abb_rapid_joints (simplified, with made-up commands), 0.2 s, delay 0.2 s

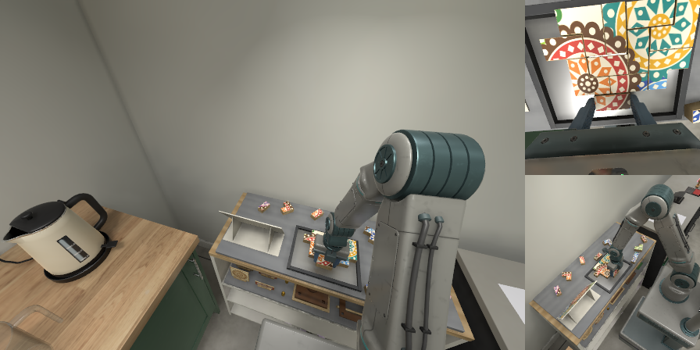R joints -5 29 2 133 -4 18 13, 419 48 852, 0 0 -100, -4 -100 0, 58. Torso joints 532. Base. Camera 6 174 1555, 75 22 -62, 28 -96 0
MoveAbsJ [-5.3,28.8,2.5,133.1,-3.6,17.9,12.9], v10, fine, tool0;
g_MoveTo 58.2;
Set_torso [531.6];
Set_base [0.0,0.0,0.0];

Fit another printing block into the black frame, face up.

MoveAbsJ [-5.4,29.6,2.4,133.0,-3.6,17.2,13.0], v20, fine, tool0;
g_MoveTo 48.3;
Set_base [0.1,0.0,0.0];
